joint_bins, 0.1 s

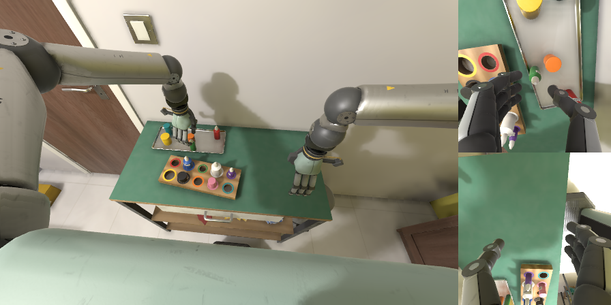R joints 104 45 -116 125 -72 0 -12, 415 -205 941, -1 0 -100, -100 0 1, 105, tips 0 -62 145, 23 60 147, 0 60 147, -23 60 147. L joints 100 31 -122 85 -64 11 -56, 589 222 907, 0 -1 -100, 94 -35 1, 43, tips 0 32 145, 23 -29 147, 0 -30 147, -23 -30 146. Torso joints 778. Base. Head 5 56. Camera 126 6 1492, 55 5 -83, 9 -100 0

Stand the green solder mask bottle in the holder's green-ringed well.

128 128 128 128 128 128 128 213 128 128 128 128 128 128 128 128 128 128 128 128 125 127 127 126 130 127 127 88 128 128 128 128 128 128 128 128 128 128 128 128 128 128 128 128 128 128
